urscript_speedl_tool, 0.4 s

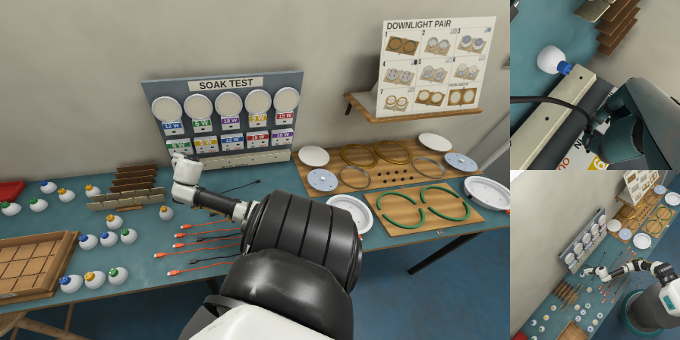R -239 573 594, 27 46 85, -95 30 14, 0, tips 15 36 124, 16 58 126, 6 45 63, -10 43 56, -22 41 51. Base. Head -69 46. Camera 722, 0 72 69, 100 0 0

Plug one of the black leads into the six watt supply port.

speedl(in_tool([0.073, 0.202, 0.038, -0.40, -0.04, -0.34]), a=5)
rq_move(255)
set_thumb([0.000, 0.000, 0.000])
set_index([0.000, 0.000, 0.000])
set_middle([0.000, 0.000, 0.000])
set_ring([0.000, 0.000, 0.000])
set_little([0.000, 0.000, 0.000])
set_base([0.000, 0.000, 0.000])
set_head([0.00, 0.00])
